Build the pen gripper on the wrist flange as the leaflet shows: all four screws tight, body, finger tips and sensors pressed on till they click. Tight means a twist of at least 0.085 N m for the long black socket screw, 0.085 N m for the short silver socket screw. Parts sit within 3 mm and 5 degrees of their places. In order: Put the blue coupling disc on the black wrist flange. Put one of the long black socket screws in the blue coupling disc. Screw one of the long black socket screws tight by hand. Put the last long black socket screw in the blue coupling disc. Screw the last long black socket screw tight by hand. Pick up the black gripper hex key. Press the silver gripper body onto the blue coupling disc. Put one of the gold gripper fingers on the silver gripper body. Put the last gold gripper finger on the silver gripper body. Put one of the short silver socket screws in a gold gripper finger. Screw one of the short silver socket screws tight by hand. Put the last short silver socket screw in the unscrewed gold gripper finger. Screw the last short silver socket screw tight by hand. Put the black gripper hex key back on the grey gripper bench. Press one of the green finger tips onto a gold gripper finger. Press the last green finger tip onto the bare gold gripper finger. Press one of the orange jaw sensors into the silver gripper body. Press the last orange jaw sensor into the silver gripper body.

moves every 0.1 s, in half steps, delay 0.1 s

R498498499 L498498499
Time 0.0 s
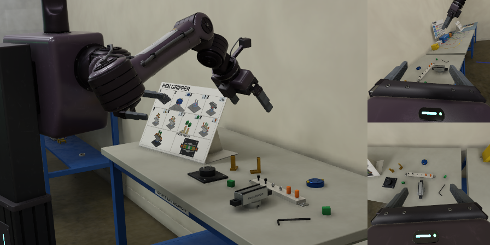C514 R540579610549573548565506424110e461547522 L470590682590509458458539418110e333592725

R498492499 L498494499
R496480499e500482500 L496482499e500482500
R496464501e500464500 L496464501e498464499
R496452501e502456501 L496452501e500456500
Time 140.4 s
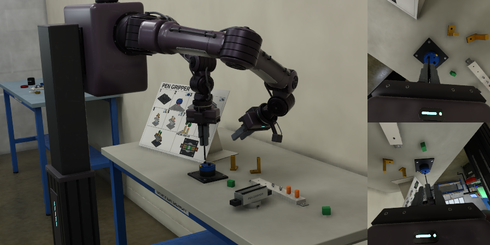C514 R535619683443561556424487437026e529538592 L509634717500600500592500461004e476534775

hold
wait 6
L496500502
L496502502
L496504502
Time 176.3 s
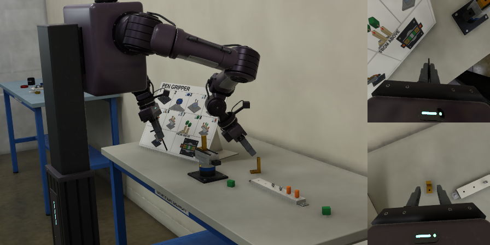C514 R551643719557582509514501401042e536555647 L469637764533594492478499402004e389533803

hold
hold
R506508499500502500500
R514518499500504500500
R522530500500504500500
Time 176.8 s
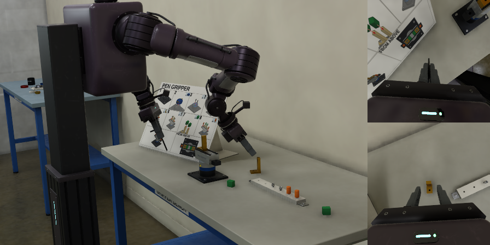C514 R552643719557582508513500401042e536555648 L469637764533594492478499402004e389533803

R528536501500504500500
R522532500
R514524499
R508512499
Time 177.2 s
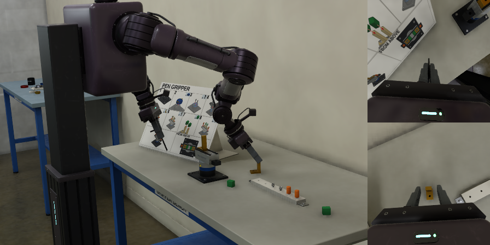C514 R557650719557582506510500401042e535557649 L469637764533594492478499402004e389533803

R502504498500500500460
R500500498500500500460
R500500496500500500460
R500498496500500500460
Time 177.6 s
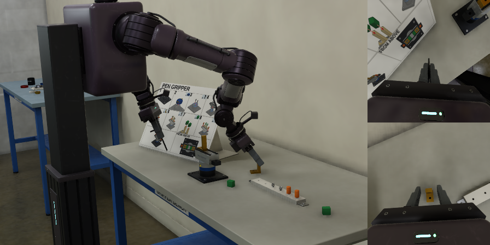C514 R558653720557582506511500401042e535558650 L469637764533594492478499402004e389533803

hold
R498498498
R498496498
R498490498e504490504
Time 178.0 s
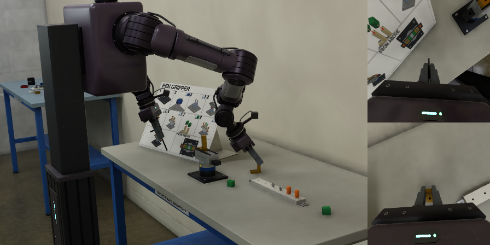C514 R558653720557582506511499401015e535558650 L469637764533594492478499402004e389533803

R498480498502496500500
R490466499500480500500
R484454498500462498500
R472450497500450500500
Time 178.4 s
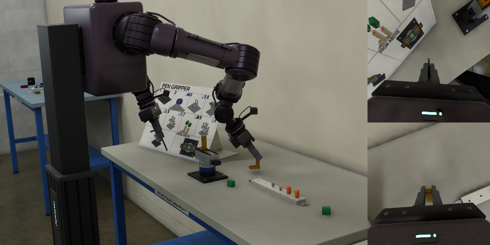C514 R557647720556582512521500402015e537554648 L469637764533594492478499402004e389533803

R462454496500446500500
R458460496502444500500
R454462493502442502500
R452464493500442502500
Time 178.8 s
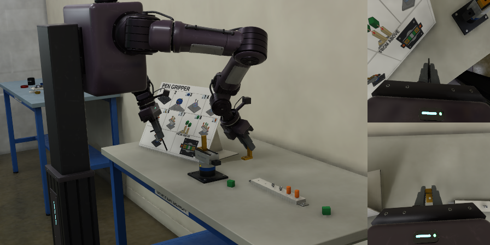C514 R550639719549582531554500416015e541541636 L469637764533594492478499402004e389533803

R448466493500442500500
R447466490500442500500e494478439
R445468488500442500500e490488439
R443470488502442500500e490494439
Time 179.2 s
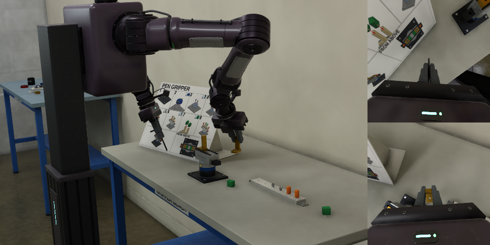C514 R539631718530582548585500448015e541532623 L469637764533594492478499402004e389534803

R443470488502442500500e491490451
R445472486500442500500e492484465
R445474486500442500500e493484475 Le500502500
R445478486500442500500e492496477
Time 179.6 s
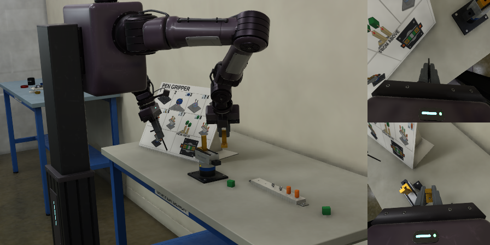C514 R525624715503582558600500495015e539530612 L469637764533594492478499402004e389533803

R447484484500444500500e495500485
R453492485500448502500
R461502486500454502500
R475516491500468500500
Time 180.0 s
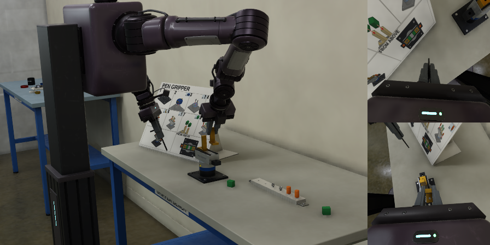C514 R514622712479582554593500536015e538528609 L469637764533594492478499402004e389534803

R488522497500484500500
R494518497500494500500
R498508496
hold
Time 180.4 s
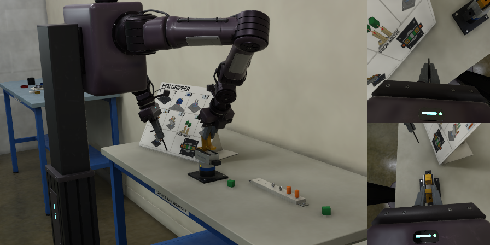C514 R512626712473582551588500547015e539529612 L469637764533594492478499402004e389534803

hold
hold
hold
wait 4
R500504498501498506500
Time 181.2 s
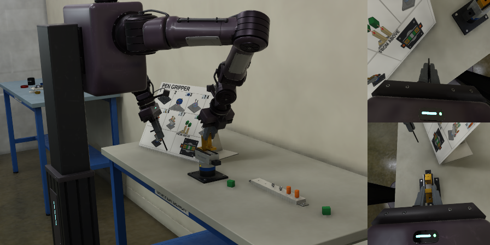C514 R512626711473582551588500547015e539530612 L469637764533594492478499402004e389534803

R502508498503498514500
R502510498504500517500
R502508496505500513500
R500506496
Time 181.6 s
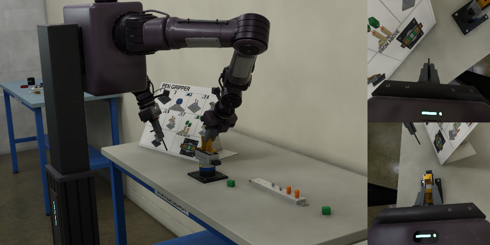C514 R513627711466578552588507547015e539531611 L469637764533594492478499402004e389534803

R498504498
R500502500
R502502500
R498502500505500494500
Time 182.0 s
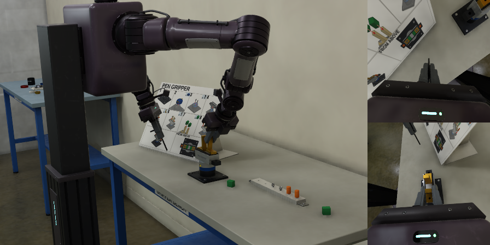C514 R513629711464577553588508548015e539532611 L469637764533594492478499402004e389534803

R496502498507502487500
R496502498503502486500
R496504498497500490500
R496506500493500493500
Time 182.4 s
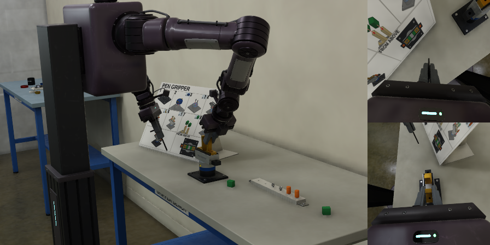C514 R512629711470578555588500547015e538533610 L469637764533594492478499402004e389534803

R498506500490500495500
R498506500
hold
R498502498500500500500
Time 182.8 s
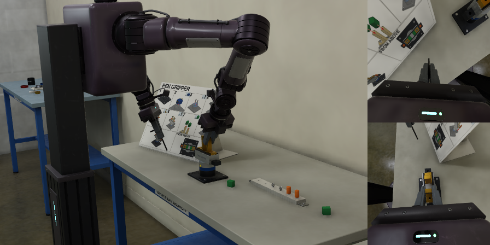C514 R512630712473582551588500547015e539532613 L469637764533594492478499402004e389534803

R498500498
hold
hold
R498500498500500500517
hold
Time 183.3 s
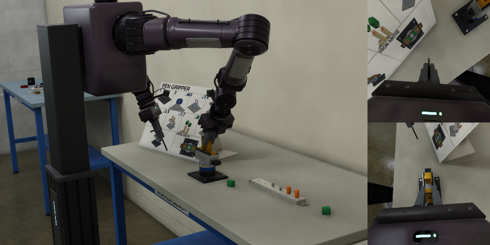C514 R512630712473582551588500547015e539532613 L469637764533594492478499402004e389534803

hold
hold
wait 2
R498498498
R498490496
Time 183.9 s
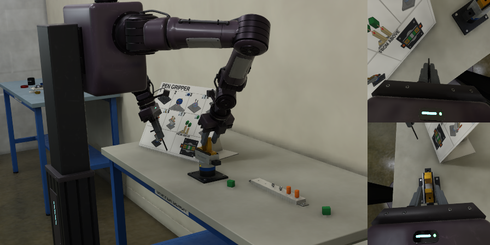C514 R512630712473582551588500547032e540532613 L469637764533594492478499402004e389534803

R503480492
R510458483496504502500
R517442472491512505494e489462469
R532456463483526508500e489466475
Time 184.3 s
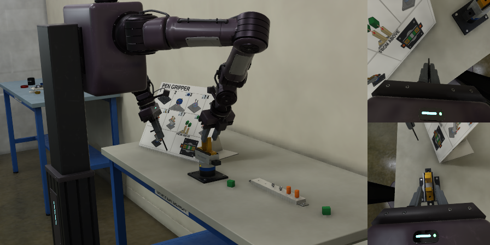C514 R513625710473582550589501546032e539529610 L469637764533594492478499402004e389534803

R547482455472538513500e494476483
R557500452471544513504
R561510454471546511500
R561518452471548511500
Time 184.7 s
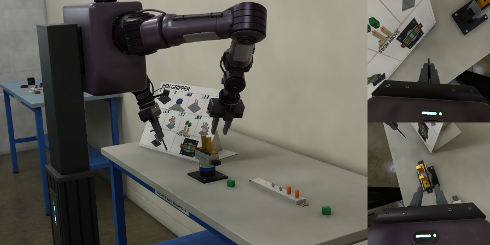C514 R521619702477587543596513525031e537524605 L469637764533594492478499402004e389534803

R559520452473548509500
R559524450473546505500
R561526450476546503500
R561528452476548503500
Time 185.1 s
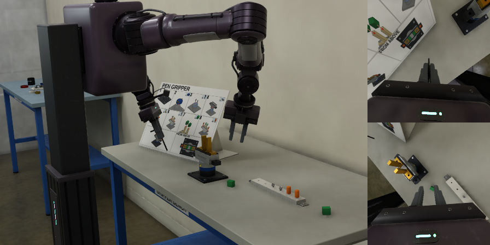C514 R535624692484594531596522485026e536524605 L469637764533594492478499402004e389534803

R561530454476548502500e508504519
R559530456478548500500e508504521
R557530456478550498500e509504525
R553532457478550496500e510512523
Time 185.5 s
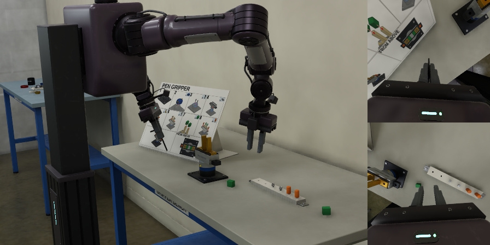C514 R551631681491598516581517443026e538525607 L469637764533594492478499402004e388535803

R546536463481546494500e509520525
R535538469484540494500e509520527
R526532479488532495500
R513530487492520495500
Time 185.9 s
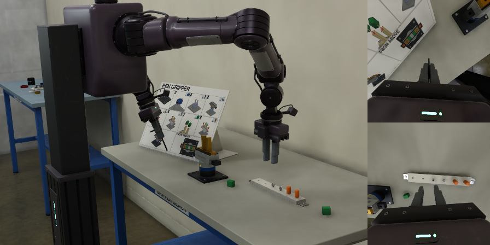C514 R561639673498600504556504417026e539528612 L469637764533594492478499402004e388534803

R503524494496508498500
R498512496
R498504498500502498500
hold
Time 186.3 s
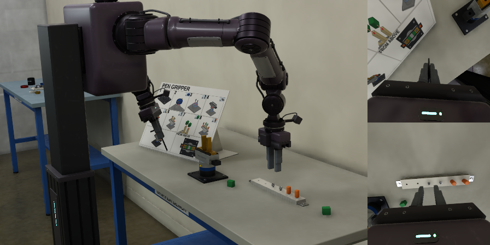C514 R563645671499600500548500412026e540531615 L469637764533594492478499402004e389534803

hold
hold
hold
hold
R498498500
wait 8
R498510500500498500500
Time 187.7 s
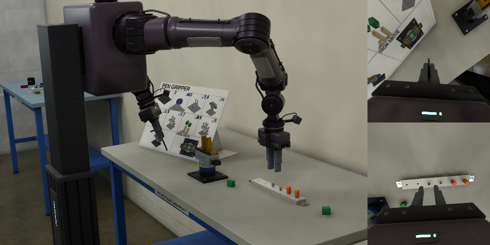C514 R563645671500600500547500412026e540531615 L469637764533594492478499402004e389534803

R500522498
R498536498
R498546498
R498542498
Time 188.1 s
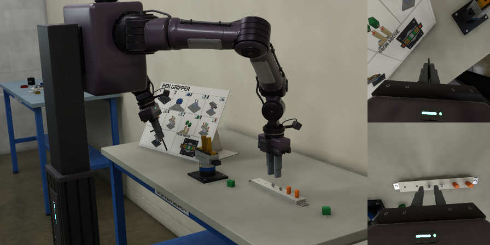C514 R563651671500600500548500412026e540534617 L469637764533594492478499402004e389534803

R498530498500500500500
R500516500
R498506498500500500474
hold
